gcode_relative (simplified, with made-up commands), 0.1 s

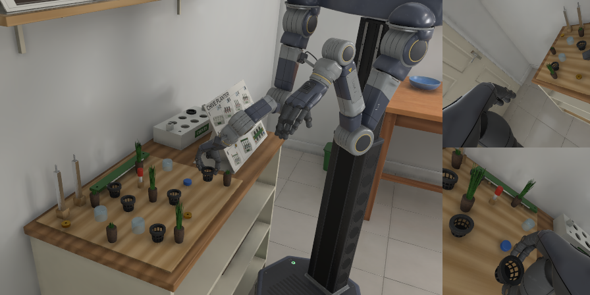R 480 -188 104, 0 0 -100, 35 -94 0, 43, tips 15 16 124, 24 74 125, 6 74 125, -9 40 60, -21 39 54. L 428 147 384, 0 0 -100, -100 0 0, 96, tips 15 12 123, 21 -106 124, 4 -106 125, -13 -107 122, -28 -104 102. Base. Camera 1225 860 835, -54 -71 -45, -81 58 5

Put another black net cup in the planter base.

T1 G91 G1 X8.9 Y-19.9 Z8.7 A0.1 B0.0 C1.2 S28.6
